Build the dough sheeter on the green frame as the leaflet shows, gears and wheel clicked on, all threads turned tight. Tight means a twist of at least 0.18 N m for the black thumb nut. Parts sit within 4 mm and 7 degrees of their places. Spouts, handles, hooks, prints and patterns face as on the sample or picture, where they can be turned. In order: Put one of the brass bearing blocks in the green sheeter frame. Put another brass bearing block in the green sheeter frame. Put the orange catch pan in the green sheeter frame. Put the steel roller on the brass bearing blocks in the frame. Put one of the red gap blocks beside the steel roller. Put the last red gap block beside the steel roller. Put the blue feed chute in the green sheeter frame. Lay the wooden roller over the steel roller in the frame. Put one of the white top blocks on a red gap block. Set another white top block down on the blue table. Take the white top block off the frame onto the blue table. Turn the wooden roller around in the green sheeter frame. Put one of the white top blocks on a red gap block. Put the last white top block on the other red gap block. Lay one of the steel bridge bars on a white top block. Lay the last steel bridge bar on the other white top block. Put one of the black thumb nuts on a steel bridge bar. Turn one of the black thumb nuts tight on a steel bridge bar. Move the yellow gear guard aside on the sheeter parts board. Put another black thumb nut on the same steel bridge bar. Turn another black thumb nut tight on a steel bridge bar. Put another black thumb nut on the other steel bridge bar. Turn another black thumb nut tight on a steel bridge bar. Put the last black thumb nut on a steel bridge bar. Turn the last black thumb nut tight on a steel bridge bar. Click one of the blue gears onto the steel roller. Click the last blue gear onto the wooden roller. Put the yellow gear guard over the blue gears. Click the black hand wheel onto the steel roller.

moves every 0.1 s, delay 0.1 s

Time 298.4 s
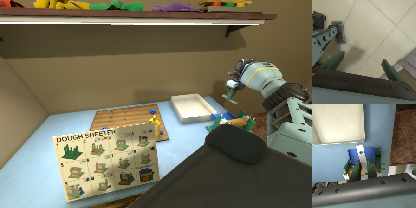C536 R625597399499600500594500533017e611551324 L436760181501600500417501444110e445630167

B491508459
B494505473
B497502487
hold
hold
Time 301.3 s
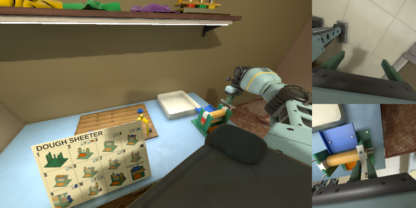C536 R625607398500600500595500532017e613553322 L436760181501600500417501444110e445630166

R500505500
R500505500
R500505500
R500505499
R500505499
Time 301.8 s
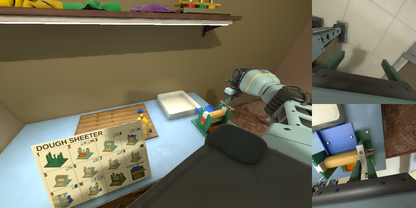C536 R625610398500600500595500532017e613554322 L436760181501600500417501444110e445630166

R500505500
R500505500
R500505500
R500505500
R500505500
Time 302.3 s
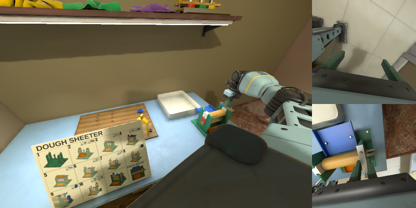C536 R625612398500600500595500532017e613554322 L436760181501600500417501444110e445630166

R500503500
hold
hold
R500500500
hold
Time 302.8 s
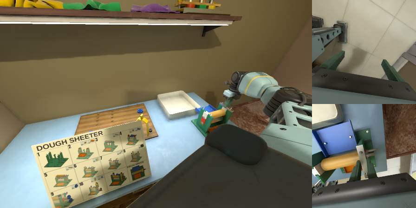C536 R625613398500600500595500532017e613554322 L436760181501600500417501444110e445630166

hold
hold
R500500500500500500510
R500501500500500500509
hold
hold
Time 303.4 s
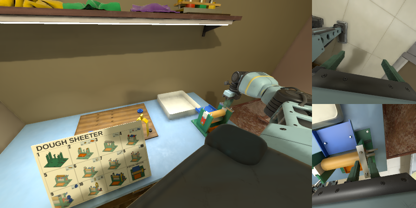C536 R625613398500600500595500532026e613554322 L436760181501600500417501444110e445630166

hold
R500495500
R499489500500499500500
R490485498500496500500
R475483495500492500500
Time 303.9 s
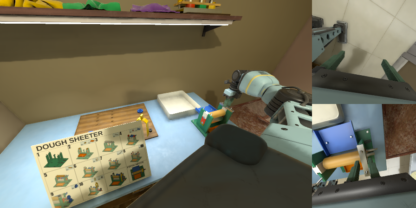C536 R625610398500600500594500533026e613554322 L436760181501600500417501444110e445630166

R462485492500490500500
R453490490499488500500
R448495489499487500500
R447497489500487501500
R448498489500487501500
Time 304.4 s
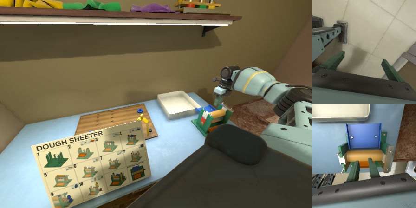C536 R601604393501600500585499553026e617551318 L436760181501600500417501444110e445630166

R448498489499487501500
R447498490499487501500
R447498490500487500500
R448498489500487500500
R448497489500487501500
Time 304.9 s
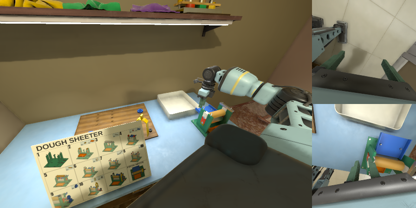C536 R572603388501600500569499572026e613553321 L436760181501600500417501444110e445630166

R447497490500487501500e481506516
R448498490500487500503e478504518
R448498490499487500500
R448498489499487500500
R448496489500487500500
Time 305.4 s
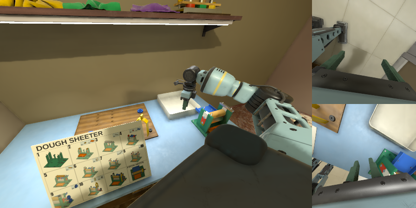C536 R541601381500600500547500588029e599557332 L436760181501600500417501444110e445629166

R448498489500487500500
R448498490500487501500
R448498490500487501500
R448498490500487500500
R448498489500487500500e458500512
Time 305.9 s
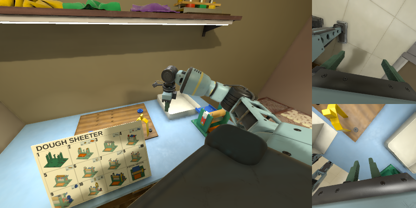C536 R515600376500600500526500596029e584561340 L436760181501600500417501444110e445629166

R450498490500488500500e459498510
R452497491500488500500
R462500492500490500500
R474498495501494501500
R487499497500497501500
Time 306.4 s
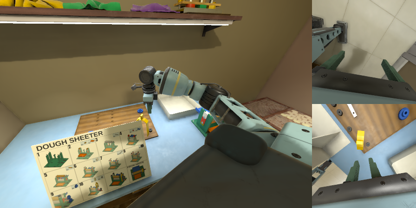C536 R491599371500600500505500600029e562561345 L437760181501600500417501444110e445629166

R495500499
hold
hold
hold
B502501506
B509504520
